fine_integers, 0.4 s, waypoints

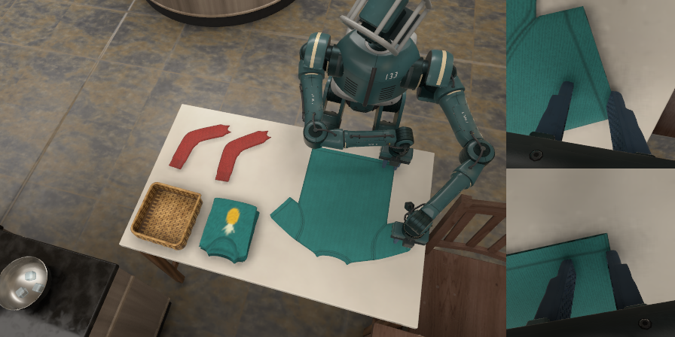R 292 148 18, 0 0 -100, -1 100 0, 32. L 587 231 17, 0 1 -100, 0 100 1, 35. Base. Camera 1095 -58 1407, -42 -20 -88, -28 96 -8
29163,14846,1773,92,-31414,-40,3228,58664,23073,1672,-8,-31399,-163,3548,0,0,0

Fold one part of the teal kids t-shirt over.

29163,14846,1173,-1,-31415,2,3228,58664,23073,1072,7,-31416,10,3548,-6,-6,-2
